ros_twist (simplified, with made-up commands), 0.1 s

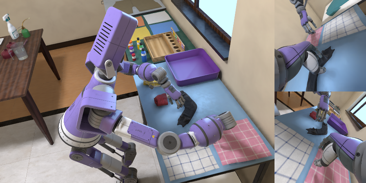R 585 -108 854, 0 0 -100, -17 99 0, 48, tips 15 15 124, 21 78 126, 4 79 125, -12 79 122. L 436 129 845, 12 6 -99, -65 76 -3, 39, tips 15 -20 124, 21 -73 125, 4 -74 125, -13 -75 121. Base. Camera 302 -881 1876, -6 75 -66, 99 -3 -13

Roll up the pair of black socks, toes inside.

right_twist: {linear: {x: 0.000, y: 0.000, z: 0.000}, angular: {x: 0.00, y: 0.00, z: 0.00}}
right_gripper: {position: 0.048}
right_thumb: {thumb_x: 0.000, thumb_y: 0.000, thumb_z: 0.000}
right_index: {index_x: 0.000, index_y: 0.000, index_z: 0.000}
right_middle: {middle_x: 0.000, middle_y: 0.000, middle_z: 0.000}
right_ring: {ring_x: 0.000, ring_y: 0.000, ring_z: 0.000}
left_twist: {linear: {x: 0.082, y: -0.154, z: -0.038}, angular: {x: 0.09, y: -0.08, z: 0.40}}
left_gripper: {position: 0.038}
left_thumb: {thumb_x: 0.002, thumb_y: -0.013, thumb_z: 0.000}
left_index: {index_x: 0.000, index_y: 0.000, index_z: 0.000}
left_middle: {middle_x: 0.000, middle_y: 0.000, middle_z: 0.000}
left_ring: {ring_x: 0.000, ring_y: 0.000, ring_z: 0.000}
cmd_vel: {linear: {x: 0.000, y: 0.000}, angular: {z: 0.00}}
